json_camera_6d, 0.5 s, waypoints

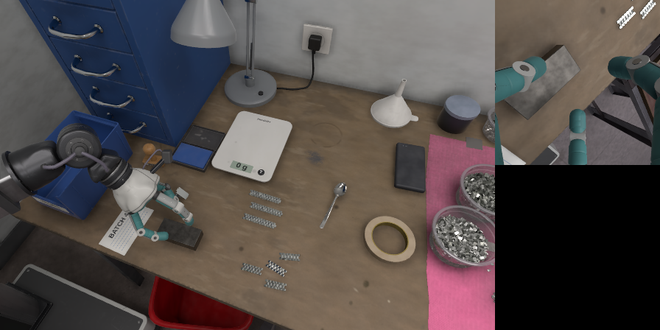R -154 119 706, 58 63 52, 5 61 -79, 64, tips 0 -40 147, 34 20 147, -35 20 147. Camera 727, -6 -58 -81
{"arm": {"position": [-0.154, 0.119, 0.706], "rotation": [0.811, -0.488, -0.322, 0.053, 0.609, -0.792], "gripper": 0.064, "thumb": [0.000, -0.040, 0.147], "index": [0.034, 0.020, 0.147], "middle": [-0.035, 0.020, 0.147]}}

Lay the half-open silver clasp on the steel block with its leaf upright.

{"arm": {"position": [-0.159, 0.096, 0.735], "rotation": [0.767, -0.639, -0.048, 0.341, 0.470, -0.814], "gripper": 0.052, "thumb": [0.000, -0.035, 0.147], "index": [0.028, 0.016, 0.146], "middle": [-0.029, 0.016, 0.146]}}
